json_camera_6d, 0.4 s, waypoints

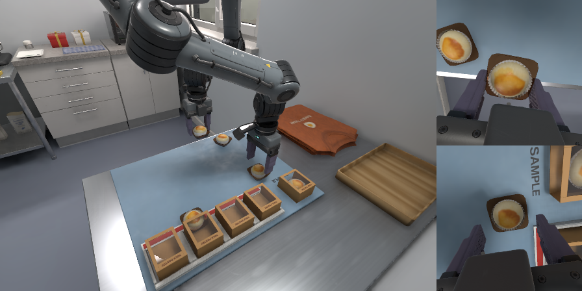R 134 53 700, -1 80 60, 56 50 -66, 74. L -75 -63 821, -1 80 59, -89 27 -38, 61. Base. Camera 532, 1 -80 -59
{"right": {"position": [0.134, 0.053, 0.700], "rotation": [0.831, -0.326, 0.452, 0.557, 0.500, -0.663], "gripper": 0.074}, "left": {"position": [-0.075, -0.063, 0.821], "rotation": [0.460, 0.530, -0.712, -0.888, 0.267, -0.375], "gripper": 0.061}, "base": [0.000, 0.000, 0.000]}

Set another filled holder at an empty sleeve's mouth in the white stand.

{"right": {"position": [0.128, 0.082, 0.716], "rotation": [0.830, -0.327, 0.452, 0.558, 0.499, -0.663], "gripper": 0.074}, "left": {"position": [-0.074, -0.063, 0.822], "rotation": [0.468, 0.525, -0.710, -0.883, 0.272, -0.381], "gripper": 0.057}, "base": [0.000, 0.000, 0.000]}
